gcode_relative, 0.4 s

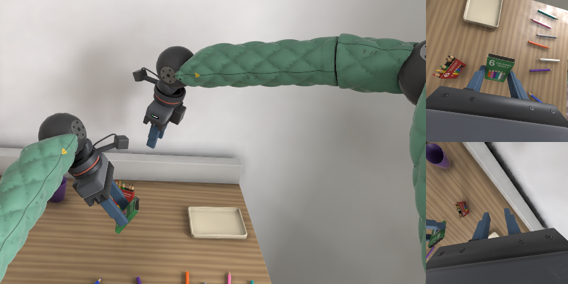R 862 -590 164, 29 -9 -95, 31 -93 18, 32. L 781 -412 80, -42 -39 -82, -68 73 0, 48. Camera 180 185 697, 49 -74 -46, -79 -60 13

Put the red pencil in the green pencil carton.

T1 G91 G1 X-2.2 Y73.3 Z-19.1 A3.4 B11.1 C1.2 S31.8
T2 G91 G1 X8.7 Y6.1 Z3.9 A-6.0 B6.0 C13.7 S45.0
